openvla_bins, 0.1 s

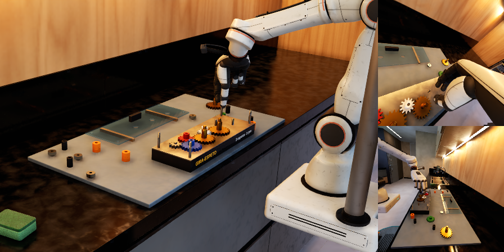R 114 -91 1858, -7 92 38, -6 -38 92, 22, tips 21 45 177, 34 88 178, 8 88 178, -14 57 86, -32 58 76. Base. Camera 736, 5 -93 -36

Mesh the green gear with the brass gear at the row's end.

130 123 149 126 154 138 50 128 128 128 128 128 128 128 128 128 128 127 129 128 129 128 128 128 128
